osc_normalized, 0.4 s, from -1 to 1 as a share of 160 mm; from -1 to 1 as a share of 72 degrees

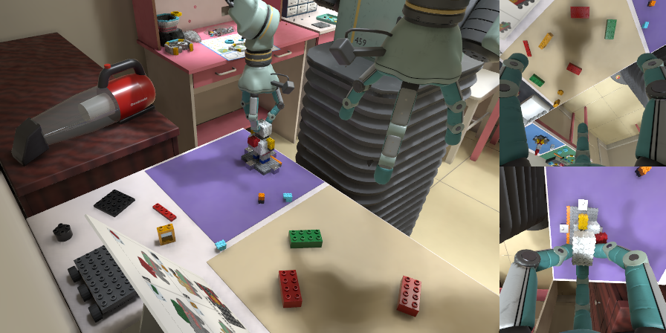R 388 -75 114, 1 9 -100, 94 -35 -2, 20, tips 0 -20 145, 18 11 145, -12 6 144. L 471 324 321, 0 0 -100, 0 -100 0, 142, tips 0 82 147, 71 -41 147, -71 -41 147. Base. Camera 860 542 577, -47 -64 -61, -82 57 2

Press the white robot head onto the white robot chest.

[-0.005, 0.000, 0.007, 0.000, 0.000, 0.000, 0.93, 0.000, 0.000, 0.000, 0.000, 0.000, 0.000, 0.000, 0.000, 0.000, 0.000, 0.000, 0.000, 0.000, 0.000, 0.000, -1.00, 0.000, 0.000, 0.000, 0.000, 0.000, 0.000, 0.000, 0.000, 0.000, 0.000, 0.000, 0.000]
